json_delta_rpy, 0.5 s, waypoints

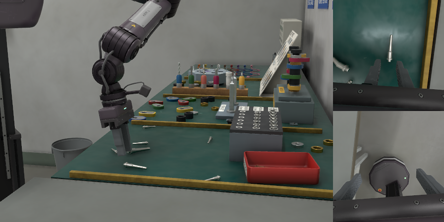R 404 -216 1004, 0 0 -100, -41 -91 0, 110. L 372 245 955, 14 11 -98, 66 -75 1, 30. Base. Camera 1348 -226 1311, -83 51 -23, 53 85 -1

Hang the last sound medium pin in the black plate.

{"right": {"position": {"x": -0.1, "y": 0.3, "z": 0.0}}, "left": {"position": {"x": 1.2, "y": -3.4, "z": -35.0}, "rotation": {"roll": -1.6, "pitch": 2.6, "yaw": 0.6}}, "base": {"forward": 0.0, "left": 0.1, "turn_left": 0.0}}
